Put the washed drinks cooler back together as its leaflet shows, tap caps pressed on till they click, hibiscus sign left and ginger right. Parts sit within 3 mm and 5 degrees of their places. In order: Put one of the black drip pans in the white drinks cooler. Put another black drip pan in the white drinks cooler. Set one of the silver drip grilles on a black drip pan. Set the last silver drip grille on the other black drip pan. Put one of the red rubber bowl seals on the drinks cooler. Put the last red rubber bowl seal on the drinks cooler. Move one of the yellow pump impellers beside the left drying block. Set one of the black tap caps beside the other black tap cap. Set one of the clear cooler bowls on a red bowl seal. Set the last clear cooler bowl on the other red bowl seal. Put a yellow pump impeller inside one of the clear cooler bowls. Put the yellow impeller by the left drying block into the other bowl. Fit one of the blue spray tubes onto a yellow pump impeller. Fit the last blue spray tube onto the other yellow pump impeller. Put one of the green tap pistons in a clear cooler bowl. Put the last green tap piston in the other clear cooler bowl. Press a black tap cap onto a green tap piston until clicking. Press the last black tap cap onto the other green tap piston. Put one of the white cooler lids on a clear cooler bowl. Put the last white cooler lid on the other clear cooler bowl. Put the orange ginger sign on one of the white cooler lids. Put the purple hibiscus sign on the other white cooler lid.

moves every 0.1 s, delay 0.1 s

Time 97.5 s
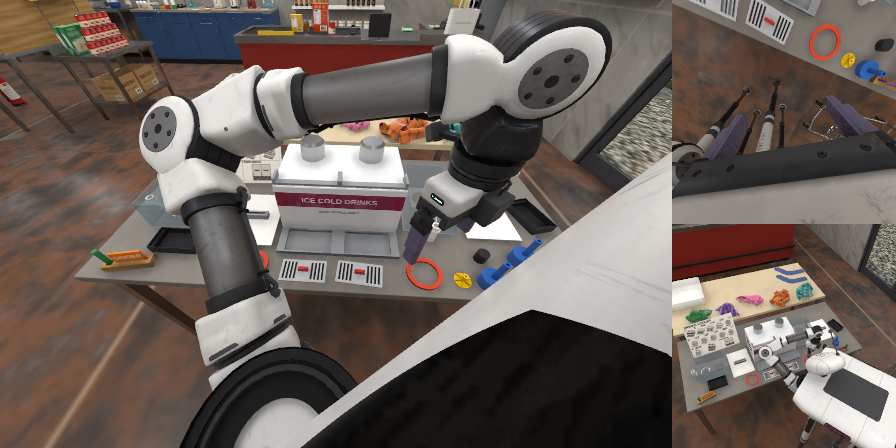C548 R541570305501600499586500551110e455536317

hold
R500498500
R500493500e500493500
R500485500e500485500
R500478500e500479500
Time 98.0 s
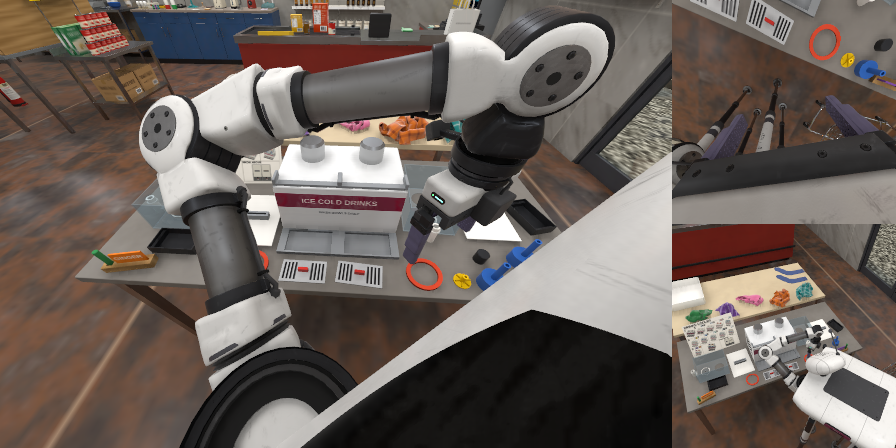C548 R541570305501600499586500551110e455537317

R500474500e501477499
R500475500e501478499
R500480500e500480500
R500480500e500479500
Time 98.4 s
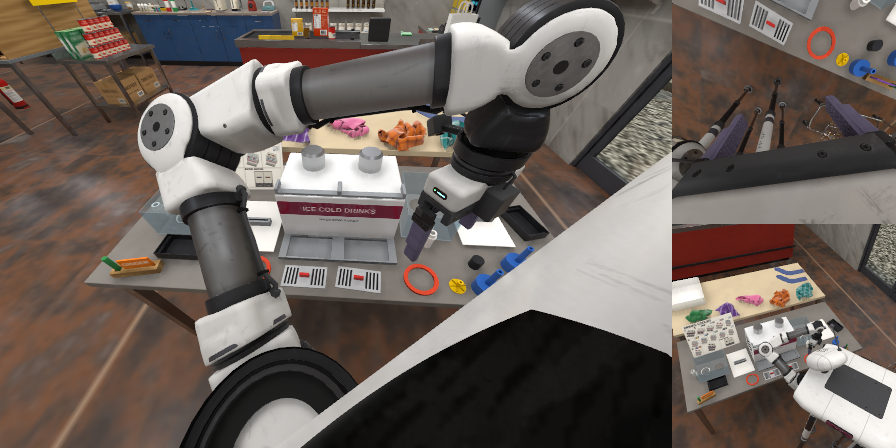C548 R541568305501600499586500551110e455536317

R500479500e500479500
R500479500e500479500
R500481500e500480500
R500481500e500480500
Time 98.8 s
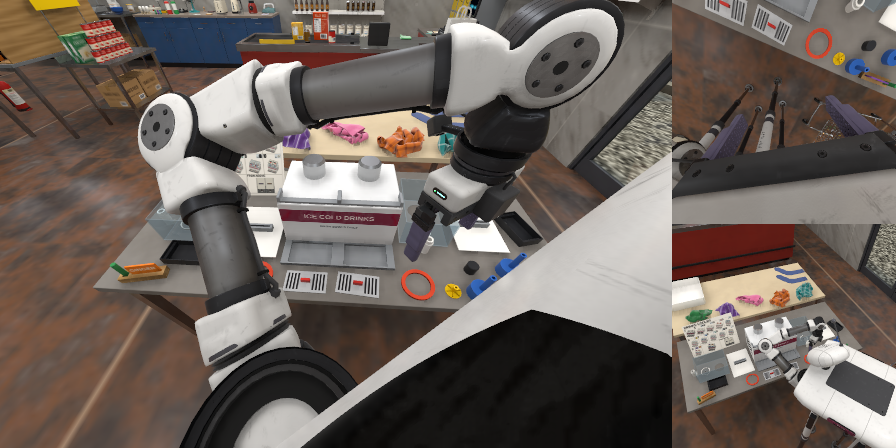C548 R541568305501600499586500551110e455537317

R500481500e500480500
R500480500e500480500
R500482500e500481501
R500487500e499483501
